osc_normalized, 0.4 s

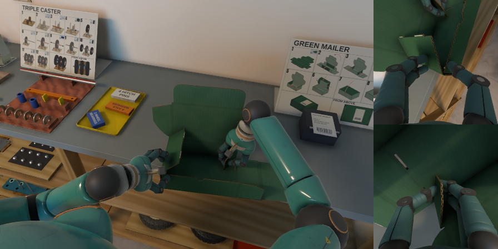R 549 -211 893, 4 18 -98, 36 92 18, 0, tips 0 -3 141, 12 11 147, -12 8 145. L 423 -32 953, 74 -30 -60, -67 -35 -66, 38, tips 0 32 145, 12 -24 146, -12 -23 147. Base. Camera 3 -207 1551, 71 19 -68, 28 -96 2

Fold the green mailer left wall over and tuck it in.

[0.000, 0.000, 0.000, 0.000, 0.000, 0.000, 1.00, 0.000, 0.000, 0.000, 0.000, 0.000, 0.000, 0.000, 0.000, 0.000, 0.000, 0.000, 0.000, 0.000, 0.000, 0.000, -0.39, 0.000, 0.180, -0.016, 0.000, -0.198, -0.004, 0.000, -0.113, 0.002, 0.000, 0.000, 0.000]
